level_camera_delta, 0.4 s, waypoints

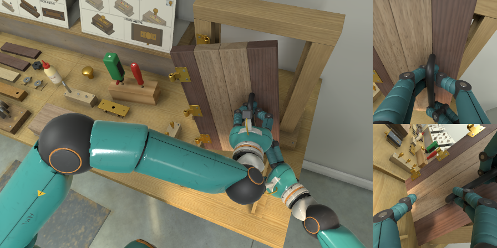R 108 682 313, -49 23 84, 30 -86 42, 74, tips 0 -46 146, 12 42 146, -12 48 146. L 112 568 372, 23 34 91, 97 -15 -19, 0, tips 0 -2 141, 12 -1 145, -12 -4 146. Base. Camera 1714, -8 86 51, 100 10 0

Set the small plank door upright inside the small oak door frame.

R498526526517509508501t500500500i500513501m500490500 L516514494519512510500t500480485i500521488m500524486 B500500500
